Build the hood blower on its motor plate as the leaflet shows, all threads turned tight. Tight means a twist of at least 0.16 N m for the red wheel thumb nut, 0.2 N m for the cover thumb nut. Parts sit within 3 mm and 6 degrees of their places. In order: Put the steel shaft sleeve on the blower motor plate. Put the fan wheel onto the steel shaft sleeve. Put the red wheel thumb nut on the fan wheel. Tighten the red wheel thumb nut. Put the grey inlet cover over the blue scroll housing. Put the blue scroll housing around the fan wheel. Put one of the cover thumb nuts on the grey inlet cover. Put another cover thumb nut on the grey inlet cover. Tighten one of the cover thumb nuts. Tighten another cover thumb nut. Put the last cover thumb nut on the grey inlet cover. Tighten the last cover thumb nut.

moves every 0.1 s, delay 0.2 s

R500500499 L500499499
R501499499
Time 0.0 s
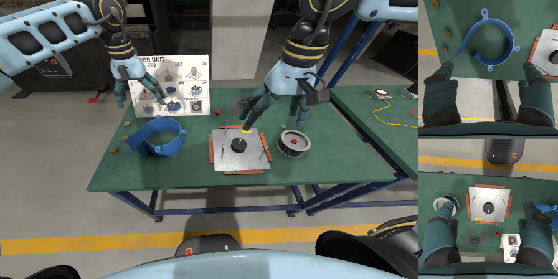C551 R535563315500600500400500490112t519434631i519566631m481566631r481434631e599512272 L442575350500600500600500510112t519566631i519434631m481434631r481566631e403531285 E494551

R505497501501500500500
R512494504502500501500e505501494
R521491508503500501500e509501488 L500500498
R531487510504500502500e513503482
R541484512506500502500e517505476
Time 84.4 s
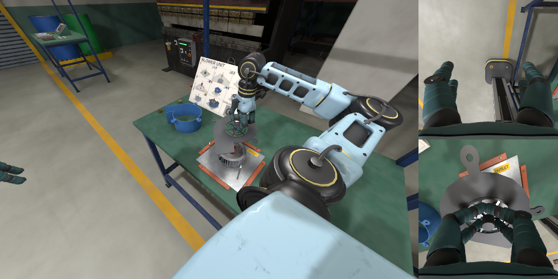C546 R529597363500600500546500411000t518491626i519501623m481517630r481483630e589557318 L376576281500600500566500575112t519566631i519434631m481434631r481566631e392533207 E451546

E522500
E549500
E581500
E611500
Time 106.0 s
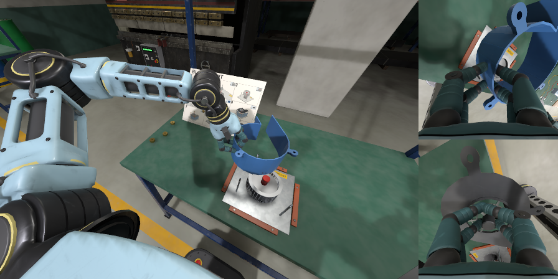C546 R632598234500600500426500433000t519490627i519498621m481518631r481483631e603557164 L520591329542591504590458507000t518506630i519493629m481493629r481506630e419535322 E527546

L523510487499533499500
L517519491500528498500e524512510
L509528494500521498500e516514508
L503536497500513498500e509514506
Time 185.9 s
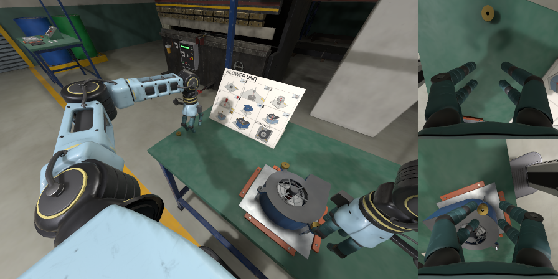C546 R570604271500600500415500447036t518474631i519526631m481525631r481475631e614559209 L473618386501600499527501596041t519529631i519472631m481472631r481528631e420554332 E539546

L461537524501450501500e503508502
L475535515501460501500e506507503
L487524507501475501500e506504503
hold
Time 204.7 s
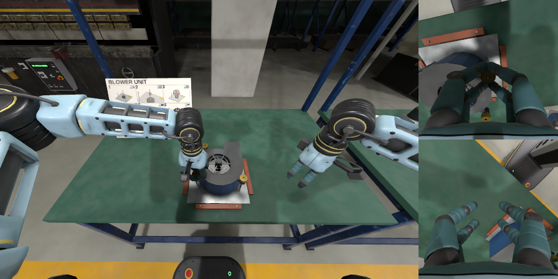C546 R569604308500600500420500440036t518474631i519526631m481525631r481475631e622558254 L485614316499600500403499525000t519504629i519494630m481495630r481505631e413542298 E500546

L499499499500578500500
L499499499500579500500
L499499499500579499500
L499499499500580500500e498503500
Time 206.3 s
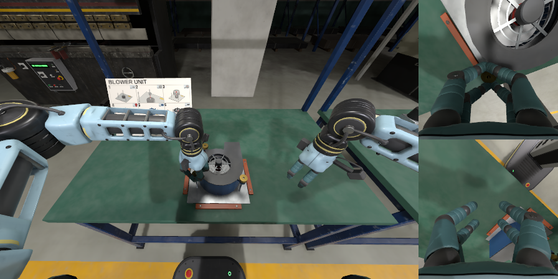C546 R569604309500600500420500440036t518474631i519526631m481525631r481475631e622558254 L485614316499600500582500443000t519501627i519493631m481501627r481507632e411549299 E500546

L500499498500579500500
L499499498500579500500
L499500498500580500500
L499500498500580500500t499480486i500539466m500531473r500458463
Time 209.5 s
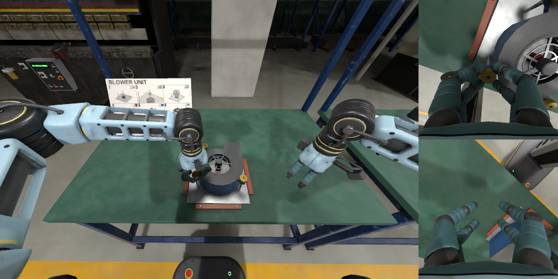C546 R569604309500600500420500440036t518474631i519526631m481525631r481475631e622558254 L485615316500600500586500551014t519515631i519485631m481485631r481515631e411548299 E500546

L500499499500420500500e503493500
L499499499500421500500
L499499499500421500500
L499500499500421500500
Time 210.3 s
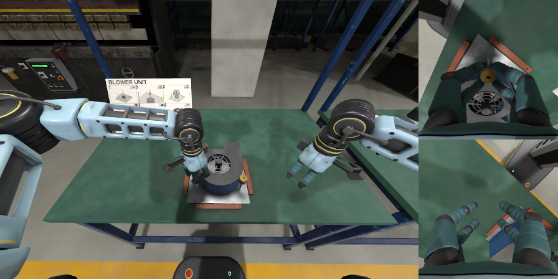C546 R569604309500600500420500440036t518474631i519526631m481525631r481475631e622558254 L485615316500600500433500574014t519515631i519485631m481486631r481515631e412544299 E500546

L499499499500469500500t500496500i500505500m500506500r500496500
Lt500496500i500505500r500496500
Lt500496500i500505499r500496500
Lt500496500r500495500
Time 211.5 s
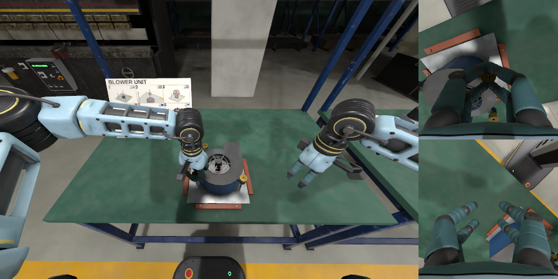C546 R569604309500600500420500440036t518474631i519526631m481525631r481475631e622558254 L485615316499600500409500542000t519502628i519495631m481498631r481504630e412543299 E500546

L499499499500579500500i500543460
L499500499500580500500m500542460
L499500498500580500500t499477483m500541460
L499500498500580500500
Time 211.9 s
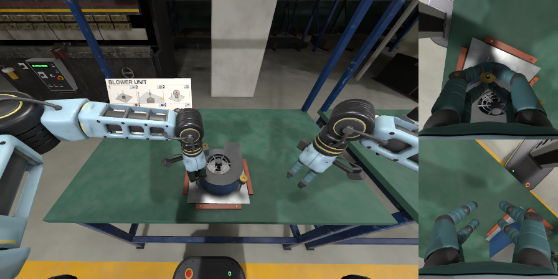C546 R569604308500600500420500440036t518474631i519526631m481525631r481475631e622558254 L485615316499600500473500596000t519500627i519495631m481497631r481504629e412545299 E500546

L498500498500579500500e499504500
L498500498500579500500i500544459
L498500499500579500500i500544458
L498500499500580500500m500542459
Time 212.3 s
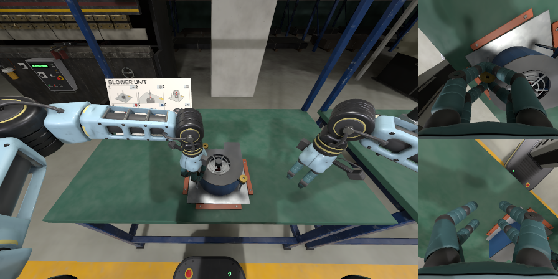C546 R569604308500600500420500440036t518474631i519526631m481525631r481475631e622558254 L485615316499600500558501581000t519500627i519494632m481497631r481503629e412547299 E500546

L498500499500580499500
L498500499500580500500e498503500
L498500499500579500500m500542459
L498499499500579500500m500543458
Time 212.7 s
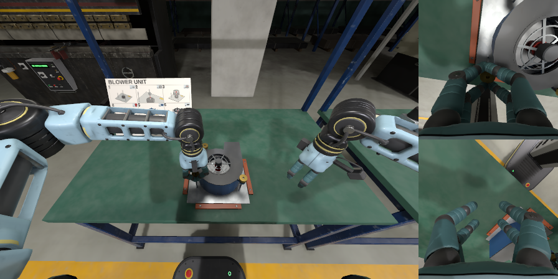C546 R569604309500600500420500440036t518474631i519526631m481525631r481475631e622558254 L485614316500600500600500495000t519500627i519493632m481497631r481504629e411549299 E500546

L498499500500580500500
L498500500500580500500
L498500500500580500500e499502500
L499500500500579500500
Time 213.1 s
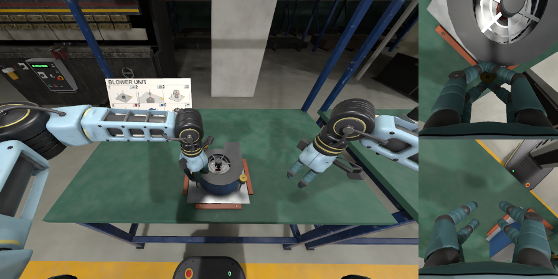C546 R569604309500600500420500440036t518474631i519526631m481525631r481475631e622558254 L485615316500600500568500426000t519500627i519493632m481496632r481504630e411550299 E500546

L499500500500579500500
L499499500500580500500
L499499500499580500500t499480486i500542463m500541463r500464469
L499500500499580500500t499493496i500526482m500524482r500479486e499501500
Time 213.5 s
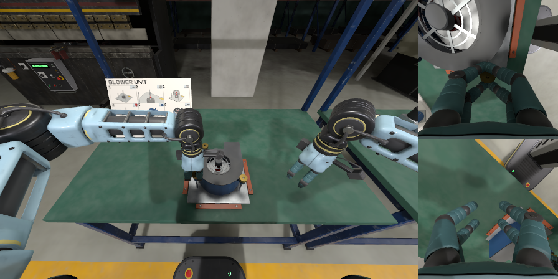C546 R569604309500600500420500440036t518474631i519526631m481525631r481475631e622558255 L485615316499600500485500401000t519500627i519493632m481496632r481504630e411551300 E500546

L499500500500566500500t499509503i500502496m500499496r500502499
L499500499500543500500t499515504i500492498m500489499r500510501
L499499499r500511502
Lt500512503i500490501m500487502r500512502
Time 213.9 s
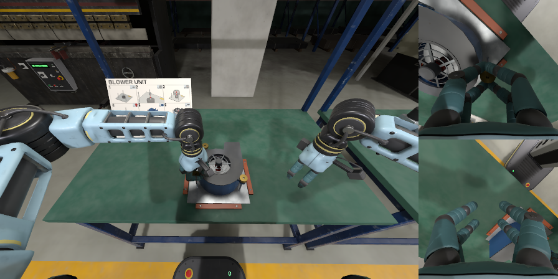C546 R569604309500600500420500440036t518474631i519526631m481525631r481475631e622558254 L485615316499600500415499447000t519501627i519494631m481496631r481504629e411552300 E500546

Lt500505501m500494501r500506501
Lt500501501i500498501r500502501
Lt500499500m500501500
L500500499500496500500m500501500r500499500
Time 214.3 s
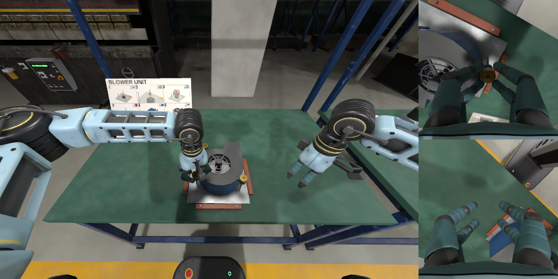C546 R569604309500600500420500440036t518474631i519526631m481525631r481475631e622558254 L485615316499600500407499463016t518516631i519484631m481484631r481516631e411551299 E500546

L499500499500475500500i500501500
L499500499500451500500
L499499499500433500500
L499499499501425500500
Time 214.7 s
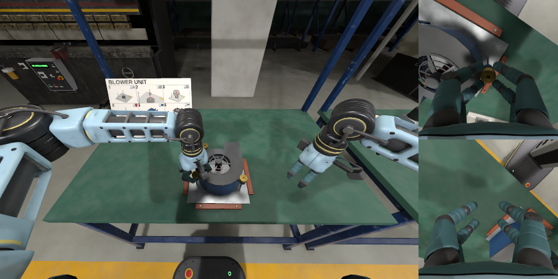C546 R569604309500600500420500440036t518474631i519526631m481525631r481475631e622558254 L485615316499600499417499444015t518515631i519485631m481485631r481515631e411551300 E500546

L499499499501422500500e501497500
L499500499501421500500
L499500499500421499500
L499500499500421499500e499495499
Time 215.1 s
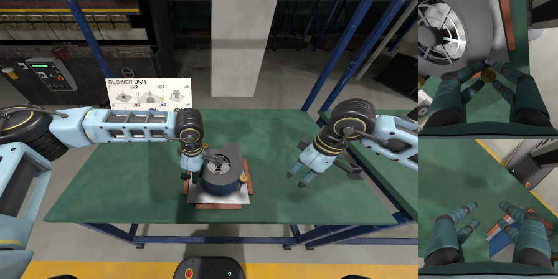C546 R569604309500600500420500440036t518474631i519526631m481525631r481475631e622558254 L485615316499600500488500401015t518515631i519485631m481485631r481515631e411551299 E500546

L499499499500421500500
L499499499500420500500
L499499499501420500500
L499500499501420500500
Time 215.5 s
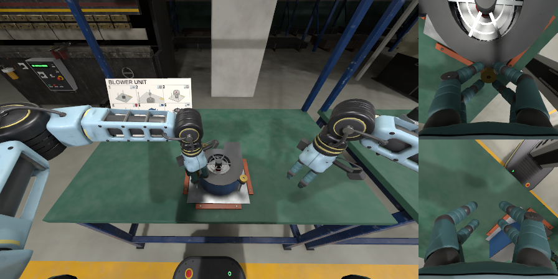C546 R569604309500600500420500440036t518474631i519526631m481525631r481475631e622558254 L485615316500600499561499421015t518515631i519485631m481485631r481515631e411550299 E500546

L499500499500421500500
L499500499500421500500e502494500
L499499499500421500500
L499499498500420500500
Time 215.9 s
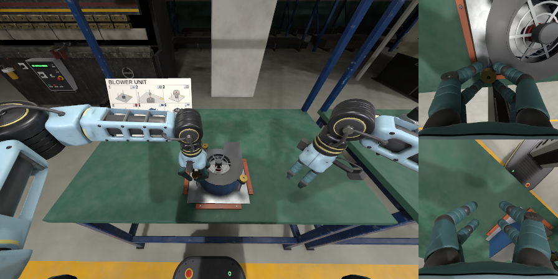C546 R569604309500600500420500440036t518474631i519526631m481525631r481475631e622558254 L485615316500600500600500509015t518515631i519485631m481485631r481515631e411549299 E500546

L500499498500420500500
L500499499500420500500
L499500499500421500500e503494500
L499500499500421500500
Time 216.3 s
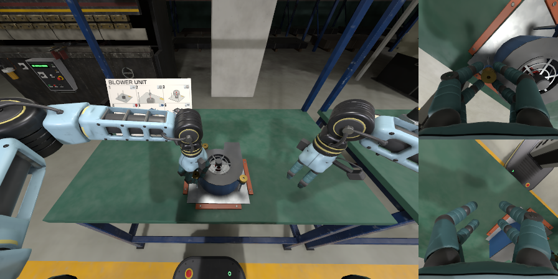C546 R569604309500600500420500440036t518474631i519526631m481525631r481475631e622558254 L485615316500600500556500583015t518515631i519485631m481485631r481515631e411547299 E500546

L499500499500421500500
L499499499500420500500
L499499499500420500500
L499500499500420500500t500495500i500505500m500505500r500495500e502492499
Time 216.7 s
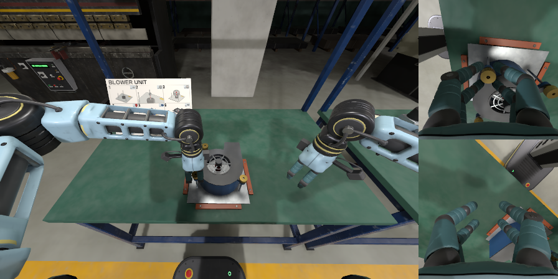C546 R569604309500600500420500440036t518474631i519526631m481525631r481475631e622558254 L485615316500600500471500596015t518515631i519485631m481485631r481515631e412545299 E500546

L499500499500421500500
L499500499500425500500t500495500i500505500
L499499499500445500500t500494500i500505500m500505500r500495500
Lt500495500i500505500m500505500r500495500
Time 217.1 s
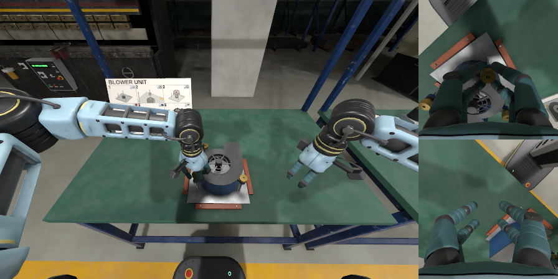C546 R569604309500600500420500440036t518474631i519526631m481525631r481475631e622558254 L485615316500600500412500548007t518511631i519488631m481489631r481512631e412543299 E500546

L499499499500487500500t500494500i500505500m500505500r500495500
Lt500499500i500501500m500501500r500499500
Lt500486493i500520490m500519490r500481490
Lt500475484i500536474m500535475r500465475
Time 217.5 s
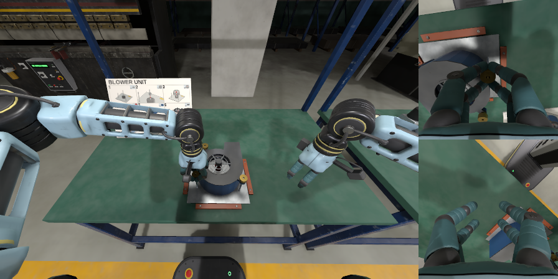C546 R569604309500600500420500440036t518474631i519526631m481525631r481475631e622558254 L485615316499600500401499512000t518506632i519492632m481492632r481507631e413542299 E500546

Lt500468476i500544460m500543461r500458461
L499500499500513500500i500542461r500460463
L499499499500537499500t500472479m500540463r500463465
L499499499500559499500i500540462
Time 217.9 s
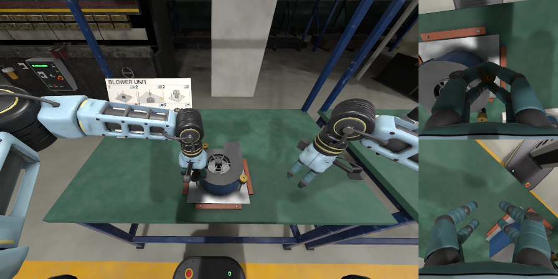C546 R569604308500600500420500440036t518474631i519526631m481525631r481475631e622558254 L485615316499600500401499513000t519502629i519496630m481496630r481502629e413542298 E500546

L499499499500572500500t499472479
L499499499500577500500e500505501
L499500498500579500500m500541462
L499500498500579500500
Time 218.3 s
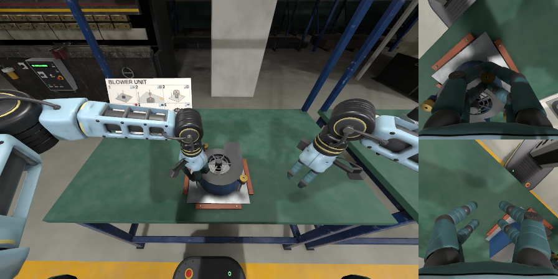C546 R569604308500600500420500440036t518474631i519526631m481525631r481475631e622558254 L485615316500600500435500576000t519501629i519495631m481495631r481502629e412544299 E500546

L499500498500580500500
L499500498500580500500
L499499498500580500500e498503500
L498499498500579500500i500542460
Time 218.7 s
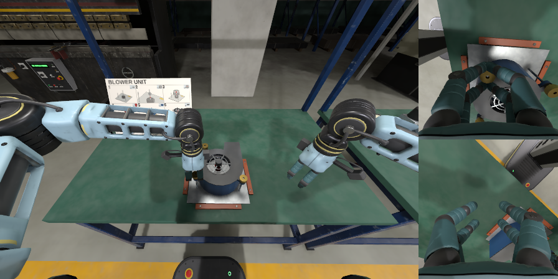C546 R569604308500600500420500440036t518474631i519526631m481525631r481475631e622558254 L485615316500600500518501598000t519501629i519494631m481495631r481501628e412546299 E500546

L498500498500579500500
L498500498500580499500
L498500498500580499500m500542460
L498499499500580500500
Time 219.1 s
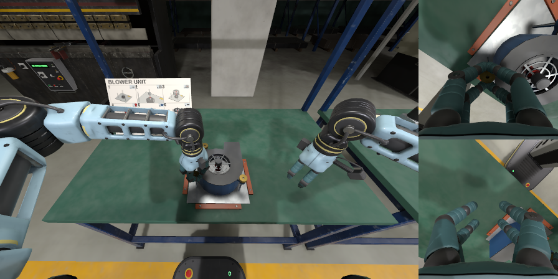C546 R569604308500600500420500440036t518474631i519526631m481525631r481475631e622558254 L485615316499600500582501558000t519501629i519493632m481494632r481501628e411547299 E500546

L498499499500579500500e499501500
L498500499500579500500
L498500499500580500500
L498500500500580500500
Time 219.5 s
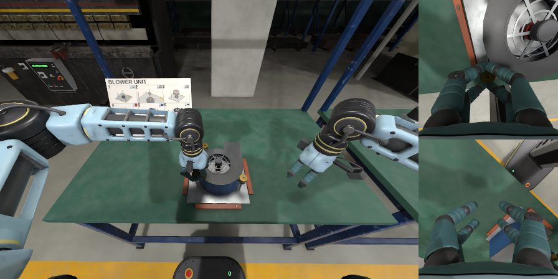C546 R569604309500600500420500440036t518474631i519526631m481525631r481475631e622558254 L485615316500600500593500462000t519501629i519493632m481493632r481502628e411549299 E500546

L498499500500580500500
L498499500500580500500
L498500500500580500500e499502500
L499500500500579500500
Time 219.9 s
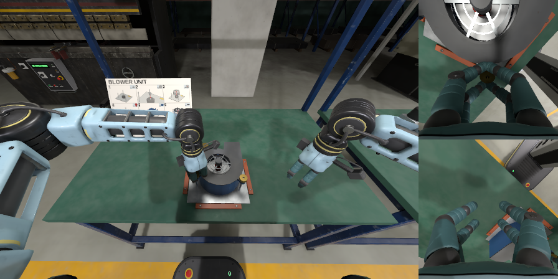C546 R569604309500600500420500440036t518474631i519526631m481525631r481475631e622558255 L485615316499600500539500408000t519501629i519493632m481493632r481502628e411550300 E500546

L499499500499579500500
L499499500499579500500t499476483i500541465m500540465r500466471
L499499500500580500500t499492494i500524483m500525482r500482487
L500499500500567499500t499509502i500501497m500501497r500504500
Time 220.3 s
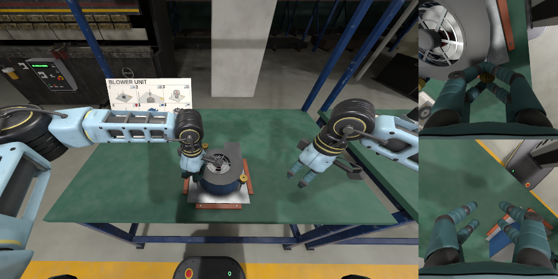C546 R569604309500600500420500440036t518474631i519526631m481525631r481475631e622558255 L485615316499600500453499412000t519499627i519494631m481493632r481502628e411551300 E500546

L500499500500543500500t499515503i500492499m500492499r500513502
L500499500500521500500t499514504
R499499498 L499499499t500512503i500490502m500488502r500513503
Lt500505501m500495501r500506501
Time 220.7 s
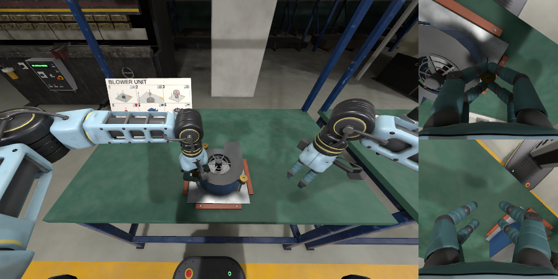C546 R569604308500600500420500440036t518474631i519526631m481525631r481475631e622558254 L485615316500600500408499462006t519511630i519489630m481490630r481510630e411552299 E500546

Lt500501500i500498500
Lr500500501
L499500499500496500500r500499500
L499500499500475500500e501496500
L499499499500452500500
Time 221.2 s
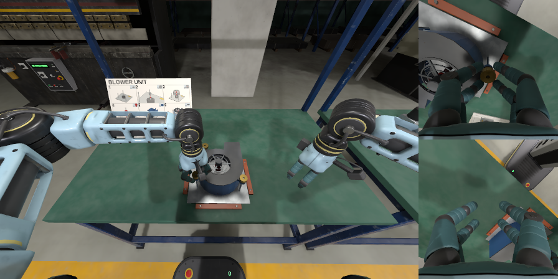C546 R569604308500600500420500440036t518474631i519526631m481525631r481475631e622558254 L485615316500600500407500463015t518516631i519485631m481485631r481516631e411553299 E500546

L499499499500434500500
L499499499500426500500
L499500499500422500500
L499500499501421500500e501496500
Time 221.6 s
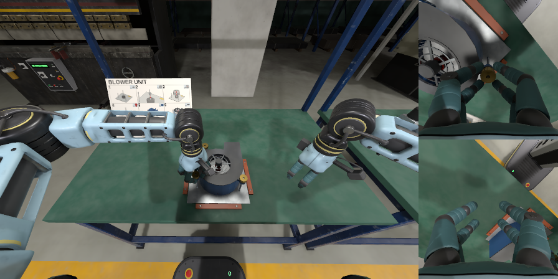C546 R569604308500600500420500440036t518474631i519526631m481525631r481475631e622558254 L485615316499600499429499429015t518515631i519485631m481485631r481515631e411551299 E500546

L499500499501421500500
L500499498501421500500
L499499498500421500500
L499499499500421500500e502495500
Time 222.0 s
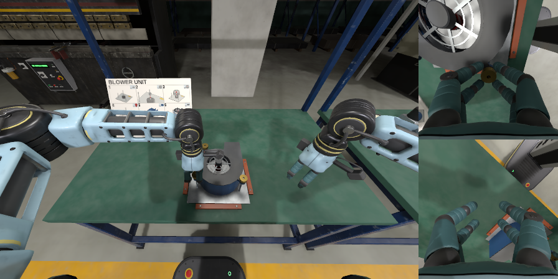C546 R569604308500600500420500440036t518474631i519526631m481525631r481475631e622558254 L485615316500600500520500402015t518515631i519485631m481485631r481515631e411551299 E500546

L499500499500421500500
L499500499500421500500
L499499499501421500500
L499499499501421500500
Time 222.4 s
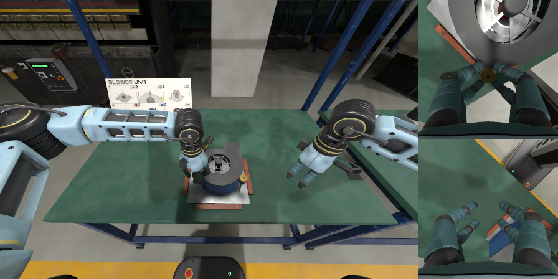C546 R569604308500600500420500440036t518474631i519526631m481525631r481475631e622558254 L485615316500600499583500444015t518515631i519485631m481485631r481515631e411549299 E500546

L499500499500421500500e502496500
L499500499500421500500
L499500499500421500500
L499499499500421500500
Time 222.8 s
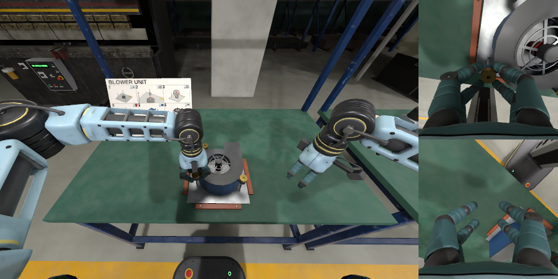C546 R569604308500600500420500440036t518474631i519526631m481525631r481475631e622558254 L485615316500600500596500528015t518515631i519485631m481485631r481515631e411548299 E500546

L500499499500421500500e503493500
L500499499500421500500
L499500499500421500500
L499500499500421500500
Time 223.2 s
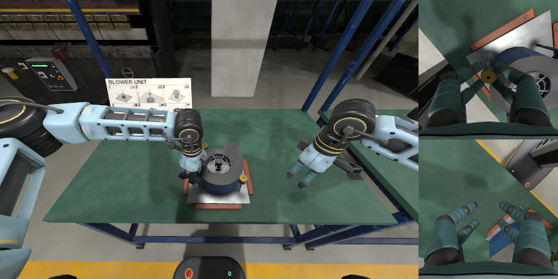C546 R569604308500600500420500440036t518474631i519526631m481525631r481475631e622558254 L485615316500600500539500592015t518515631i519485631m481485631r481515631e411547299 E500546

L499500499500421500500
L499499499500421500500t500495500i500504500m500505500r500495500
L499499499500421500500e502492499
L499499499500425500500t500495500m500505500
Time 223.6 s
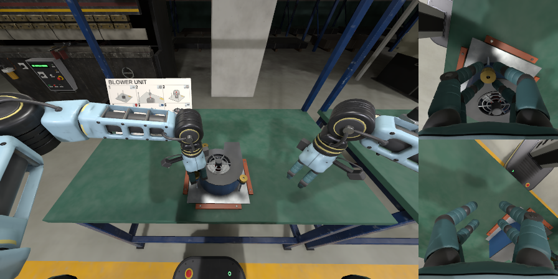C546 R569604308500600500420500440036t518474631i519526631m481525631r481475631e622558254 L485615316500600500453500588015t518515631i519485631m481485631r481515631e412545299 E500546

L499499499500446500500t500495500i500504500m500505500r500495500
L499500499500469500500t500495500i500504500m500505500r500495500
Lt500495500i500504500m500505500r500495500
Lt500496500i500504500m500505500r500495500
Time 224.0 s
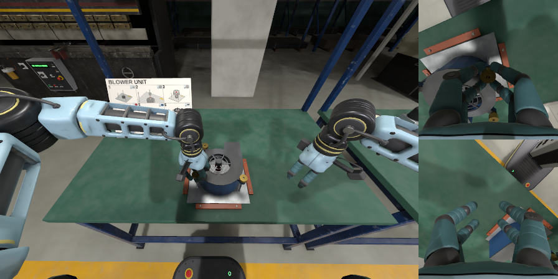C546 R569604308500600500420500440036t518474631i519526631m481525631r481475631e622558254 L485615316500600500403500523004t518509631i519489631m481490631r481509631e412543299 E500546

Li500504500
Lt500499499i500501500m500502499r500498499
Lt500486493i500519490m500521488r500480489
L499500499500513500500t500475484i500534475m500536473r500464474
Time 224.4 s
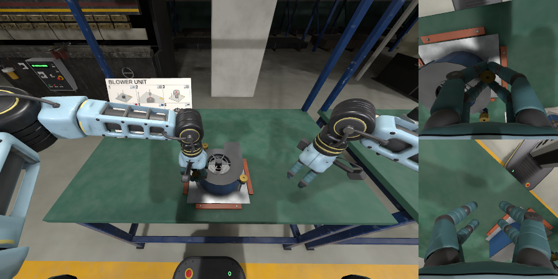C546 R569604308500600500420500440036t518474631i519526631m481525631r481475631e622558254 L485615316500600500401500516000t519506632i519492631m481493632r481507632e413542299 E500546

L499499499500536500500t500468477i500542462m500544459r500457460
L499499499500557500500m500542461r500460462
L499499499500570500500t499476483i500534472m500537469r500465470
L499499499500575500500t499477484i500533474m500536471r500466472
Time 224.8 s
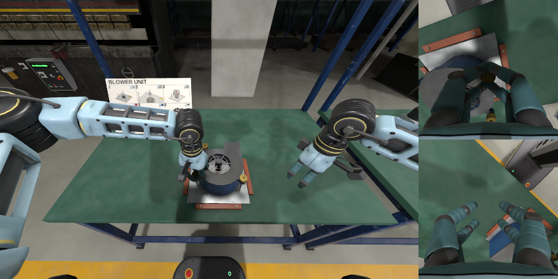C546 R569604308500600500420500440036t518474631i519526631m481525631r481475631e622558254 L485615316500600500411500545000t519502630i519496629m481496630r481502630e412543299 E500546

L499499499500577500500t499475481i500536469m500538466r500463467e500505501
L499499498500578500500t499472479i500539465m500541462r500461463
L499499498500578500500i500539464m500541461r500461462
L499499498500578500500
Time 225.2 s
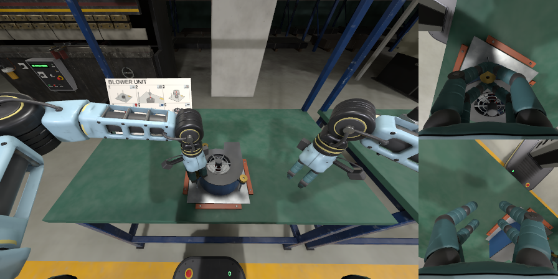C546 R569604308500600500420500440036t518474631i519526631m481525631r481475631e622558254 L485615316500600500464500593000t519502629i519496630m481496630r481502630e412545299 E500546

L499499498500578500500
L499499498500578500500e498503500
L498499498500577500500
L498499499500577500500
